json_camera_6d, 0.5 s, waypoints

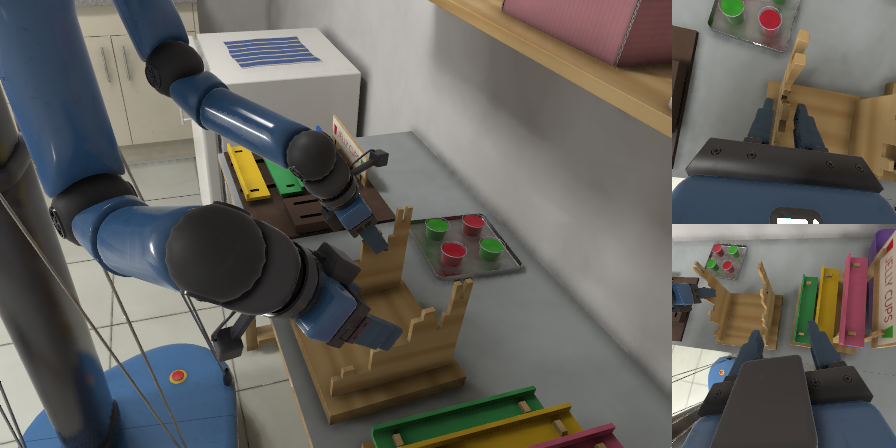R 33 98 574, 56 34 76, 56 52 -65, 64. L 69 26 946, 47 58 66, 34 57 -75, 31. Base. Camera 738, 5 -80 -60
{"right": {"position": [0.033, 0.098, 0.574], "rotation": [0.609, -0.787, -0.097, 0.562, 0.515, -0.647], "gripper": 0.064}, "left": {"position": [0.069, 0.026, 0.946], "rotation": [0.814, -0.576, -0.075, 0.335, 0.571, -0.749], "gripper": 0.031}, "base": [0.000, 0.000, 0.000]}

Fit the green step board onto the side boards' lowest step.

{"right": {"position": [0.032, 0.098, 0.573], "rotation": [0.614, -0.784, -0.094, 0.560, 0.517, -0.648], "gripper": 0.064}, "left": {"position": [0.041, -0.031, 0.953], "rotation": [0.774, -0.632, 0.050, 0.488, 0.544, -0.682], "gripper": 0.034}, "base": [0.000, 0.000, 0.000]}
